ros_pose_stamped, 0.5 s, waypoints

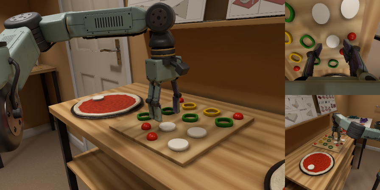R 618 149 66, 0 0 -100, -98 -19 0, 62. Base. Camera 344 -388 300, 35 89 -29, 92 -38 -8
pose: {position: {x: 0.6178, y: 0.1490, z: 0.0660}, orientation: {x: -0.771, y: 0.637, z: 0.001, w: 0.000}}
gripper: {position: 0.0619}
base: {forward: 0.0000, left: 0.0000, turn_left: 0.000}

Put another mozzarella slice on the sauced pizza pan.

pose: {position: {x: 0.6180, y: 0.1481, z: 0.0355}, orientation: {x: -0.771, y: 0.637, z: -0.001, w: -0.001}}
base: {forward: -0.0001, left: 0.0000, turn_left: 0.000}
